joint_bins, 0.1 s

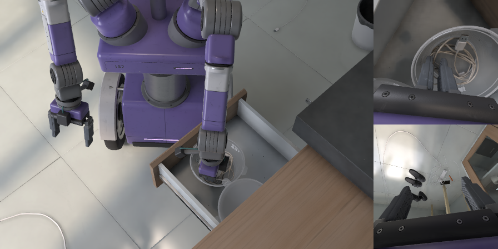R joints -30 24 -35 126 -38 17 47, 446 -212 142, 33 -9 -94, 26 97 0, 94. L joints -11 49 -20 93 -9 40 80, 507 192 50, 0 0 -100, -97 24 0, 14. Torso joints 43. Camera 1111 191 1410, -49 -5 -87, -6 100 -3

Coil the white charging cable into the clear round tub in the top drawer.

128 128 128 128 128 128 128 255 128 128 128 128 128 128 128 43 128
